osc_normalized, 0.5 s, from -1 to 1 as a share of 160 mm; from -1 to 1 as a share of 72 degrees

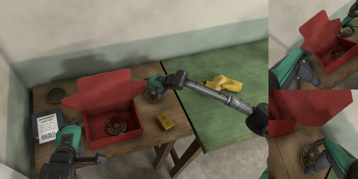R 634 -325 29, 0 -8 -100, 100 9 -1, 86, tips 15 -4 125, 23 97 126, 6 97 125, -10 42 60, -21 41 54. L 600 81 169, 13 -19 -97, -83 51 -21, 96, tips 15 12 123, 21 -106 124, 4 -106 125, -13 -107 122, -28 -104 102. Base. Camera 306 136 851, 40 -40 -82, -67 -74 4

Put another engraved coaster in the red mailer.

[-0.463, 0.205, 0.295, 0.007, -0.020, 0.096, -0.47, -0.002, 0.042, -0.004, -0.002, -0.024, -0.001, 0.000, -0.018, -0.001, 0.001, 0.007, -0.014, -0.004, 0.002, -0.012, 0.000, 0.000, 0.000, 0.000, 0.000, 0.000, -1.00, 0.000, 0.000, 0.000, 0.000, 0.000, 0.000, 0.000, 0.000, 0.000, 0.000, 0.000, 0.000, 0.000, 0.000, 0.000, 0.000, 0.000, 0.000]
